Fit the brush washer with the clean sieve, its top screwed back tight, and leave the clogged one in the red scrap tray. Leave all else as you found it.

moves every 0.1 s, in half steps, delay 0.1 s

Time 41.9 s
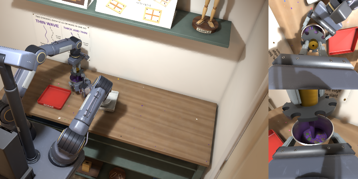C546 R430869630458541581589500546108e480785538 L431843627500600500465500406031e389761564

L502496498500390500500
L500496498500392500500
L499496496500392498500
L499496496500392498500
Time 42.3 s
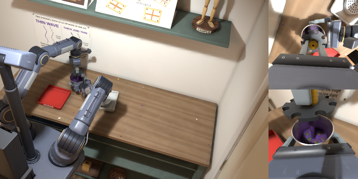C546 R430869630458541581589500546108e480785538 L431843628500600500543500410031e394762562

L499490496500414500500
L500484498500456500500
L500484498
hold
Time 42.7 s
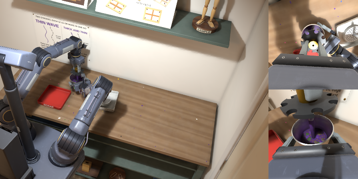C546 R430869630458541581589500546108e480785538 L431841627500600500580500440031e396761560

L499496496500500500500
hold
hold
R498498498500500500510 L498492498
L498486498
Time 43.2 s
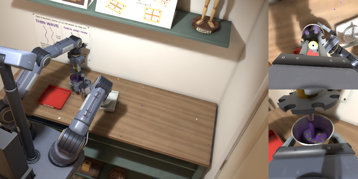C546 R430869630458541581589500546108e480785538 L431841627500600500580500440031e395761560

L498472498
L494462499
L480452502500498500500
L461452509500496500500
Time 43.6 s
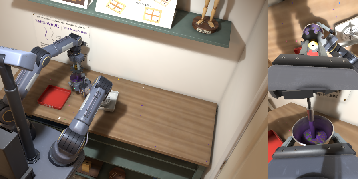C546 R430869630458541581589500546110e480785538 L430835628500600500580500440031e394759559

R501498494 L434454517500494500500
R503496487 L413460522500494500500e451478509
R510490479 L399464525500492500500e445480510
R514484470 L395466525500492502500
